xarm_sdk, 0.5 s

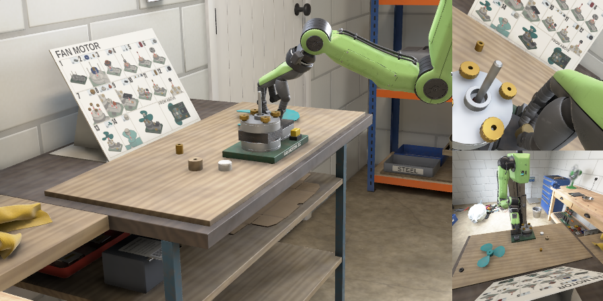R 501 -277 88, 1 0 -100, 90 -43 1, 9, tips 14 34 124, 20 57 125, 7 58 125, -10 43 56. Base. Camera 312 1328 491, 18 -94 -29, -98 -18 -4
arm.set_servo_cartesian([500.6, -277.4, 87.7, 179.3, -0.5, 64.3])
arm.set_gripper_position(78)
arm.move_thumb(13.5, 33.6, 123.6)
arm.move_index(20.5, 56.6, 125.4)
arm.move_middle(6.6, 58.1, 124.9)
arm.move_ring(-9.9, 42.7, 56.2)
base.move(0.0, 0.0, 0.0)

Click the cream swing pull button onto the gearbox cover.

arm.set_servo_cartesian([499.5, -277.9, 84.7, 179.8, -0.4, 64.3])
arm.set_gripper_position(154)
arm.move_thumb(13.5, 28.2, 123.7)
arm.move_index(20.1, 61.5, 125.6)
arm.move_middle(6.5, 62.8, 124.9)
arm.move_ring(-9.9, 41.9, 56.7)
